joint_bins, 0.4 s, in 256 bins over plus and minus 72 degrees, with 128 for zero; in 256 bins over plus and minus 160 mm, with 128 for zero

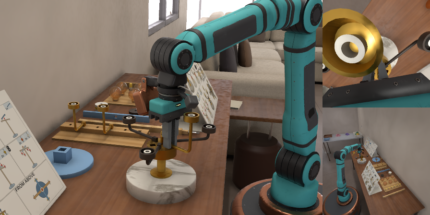R joints -67 8 94 0 77 85, 326 624 138, 0 0 -100, 31 95 0, 11. Base. Camera -48 1437 537, 42 -85 -32, -89 -45 2

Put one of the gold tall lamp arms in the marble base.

128 128 128 128 128 128 61 128 128 128
